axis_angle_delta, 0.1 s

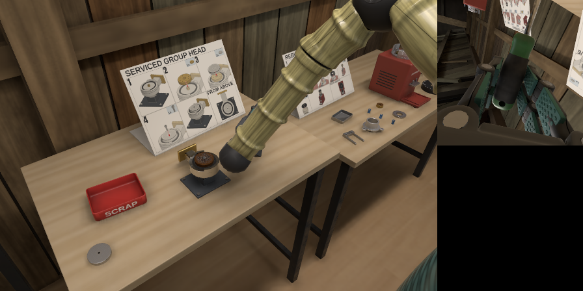R 837 -107 168, 68 -73 6, 73 68 0, 32. Camera 78 317 704, 74 -26 -62, -34 -94 -2

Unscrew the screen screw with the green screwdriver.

position: 0.0 0.1 -0.5; rotation: 0.67 0.72 -0.17 0.1; gripper: 2.9
